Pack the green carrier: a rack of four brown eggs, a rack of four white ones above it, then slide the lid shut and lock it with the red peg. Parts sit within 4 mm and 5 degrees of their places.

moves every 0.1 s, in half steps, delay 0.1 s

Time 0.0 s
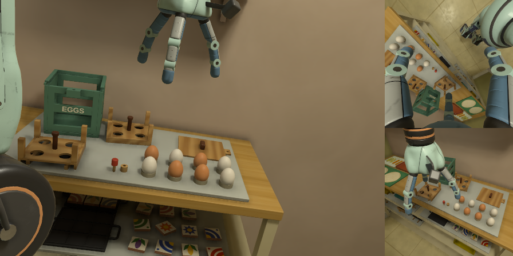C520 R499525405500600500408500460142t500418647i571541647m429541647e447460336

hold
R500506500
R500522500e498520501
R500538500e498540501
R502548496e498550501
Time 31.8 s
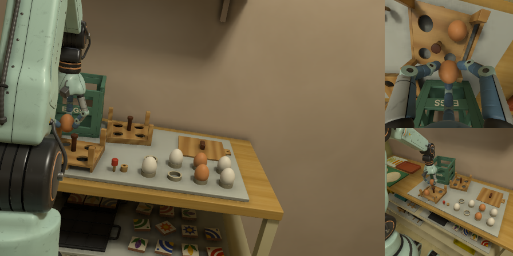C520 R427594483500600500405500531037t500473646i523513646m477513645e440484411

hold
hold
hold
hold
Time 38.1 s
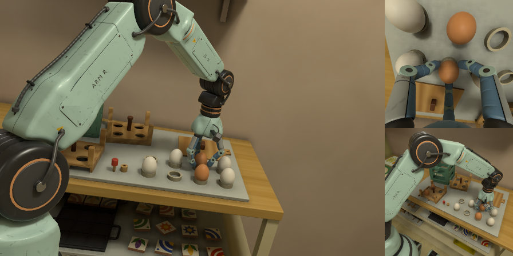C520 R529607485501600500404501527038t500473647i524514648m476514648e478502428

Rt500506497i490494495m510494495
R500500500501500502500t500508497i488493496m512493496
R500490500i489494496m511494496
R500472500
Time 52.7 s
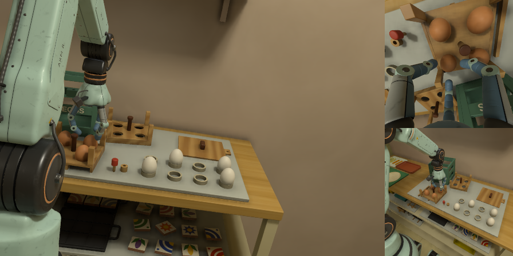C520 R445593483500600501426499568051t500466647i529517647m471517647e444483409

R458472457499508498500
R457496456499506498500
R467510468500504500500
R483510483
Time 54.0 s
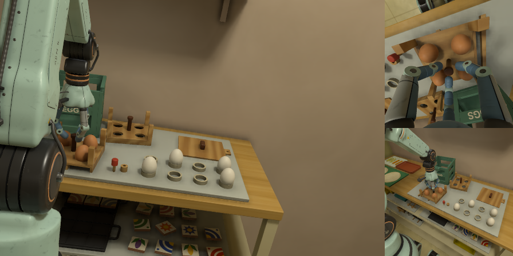C520 R436598473500600500430500571029t500478646i519511647m480511647e442482405

R500514500t500499500i501500500m499501500
Rt500503499i496498499m504498499
Rt500499501i502501501m498501501
Rt500503499i497498499m503498499
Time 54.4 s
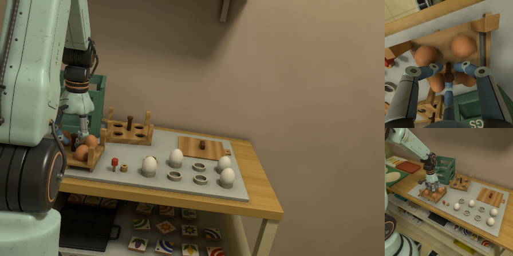C520 R436602474500600500430500571023t500480646i516509646m483510646e442482407

R500500500498500501500t500503501i498499501m502499501
Ri497498501
Rt500503501i497499501m502499501
Rt500505500i496498500m504498500
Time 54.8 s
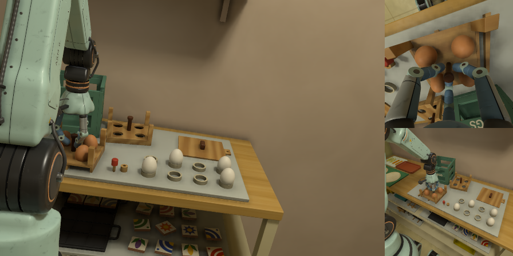C520 R436602473500600500429500571018t500483647i514508647m485509646e442483408

Rt500505500i495497500m504497500
Rt500505500i495497500m504497500
Rt500500499i500499500m504497500
Rt500506497i493495495m507496496
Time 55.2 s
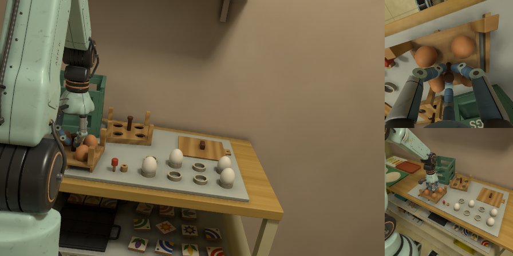C520 R436602473500600500430500571011t500487647i511507648m488507647e442483408

Rt500512493i485491490m514492490
Rt500513494
Rm513493492
hold
R500496500
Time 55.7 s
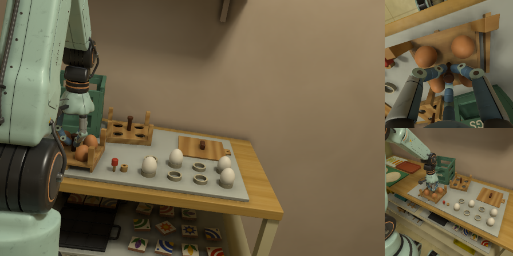C520 R436602473500600500430500571008t500488646i510506646m489506646e442483408

R500488500
R500474500
R500448500500498500500
R500422503500496500500i485491491m514491492
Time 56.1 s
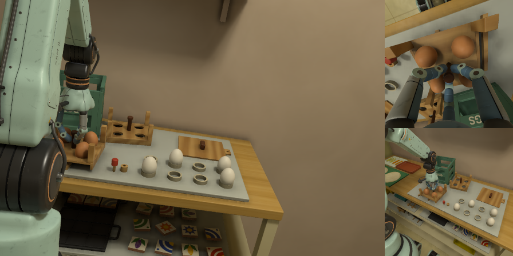C520 R436596474500600500429500571008t500488646i510506646m489507646e442481404

R498406510500492500500t500513493i483490489m516490490
R496400517497490500500t500515492i482488487m517489488
R495398525496488498500i481488487m518489488
R495402534497488500500
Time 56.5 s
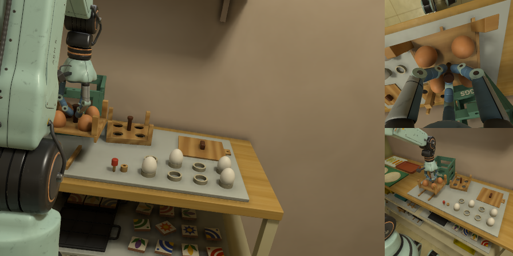C520 R435578476500600499425501566008t500488646i510506646m490506646e442479398

R490412540497488500500
R482426544497488500500
R472454545497492500500
R468480543498494501500
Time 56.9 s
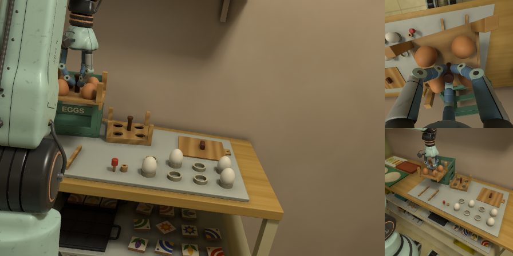C520 R432560485500600497420502559008t500488646i510506646m490506646e442480401

R472494535500496500500
R480498523
R489498509
R497500503
